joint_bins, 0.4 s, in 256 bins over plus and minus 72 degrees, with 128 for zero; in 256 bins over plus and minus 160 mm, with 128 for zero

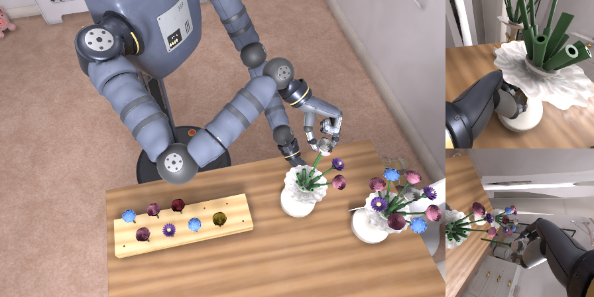R joints 70 22 -67 104 22 -87 5, 627 -66 403, 51 -50 -70, 70 72 0, 19, tips 15 23 124, 16 68 125, 6 45 63, -10 43 56, -22 42 51. L joints 32 4 -54 50 -10 -15 106, 632 -56 42, 23 -73 -64, -95 -31 0, 9, tips 14 -28 123, 16 -60 125, 7 -46 62, -10 -43 56, -22 -42 51. Torso joints 784. Base. Camera 641 -549 1095, -28 42 -86, 84 55 -1

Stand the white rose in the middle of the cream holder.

119 131 123 127 122 143 126 10 128 128 128 128 128 128 128 128 128 128 128 128 128 128 128 128 128 128 128 128 128 128 0 128 128 128 128 128 128 128 128 128 128 128 128 128 128 128 128 128 128 128
